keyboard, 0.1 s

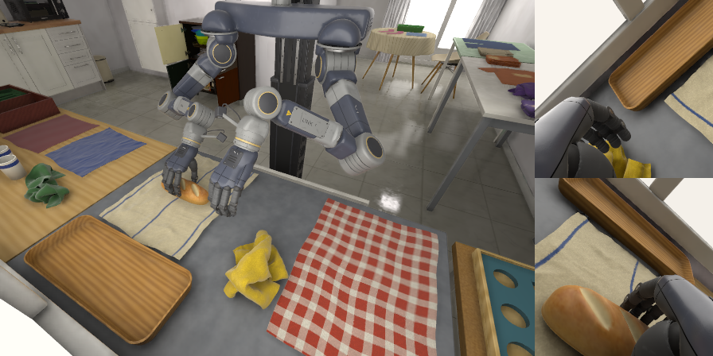R -260 532 592, -7 99 -12, -46 -14 -88, 58, tips 15 11 125, 21 83 126, 4 84 126, -13 84 122, -28 81 109. L -86 413 414, 0 100 0, 58 0 82, 44, tips 15 -17 124, 21 -76 125, 4 -76 125, -12 -77 122, -27 -79 109. Base. Camera 1364, 1 64 77, 100 -1 0

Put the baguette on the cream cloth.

R> x15 thumb 0 -1 0 index 0 2 0 L> a7 f4 s1
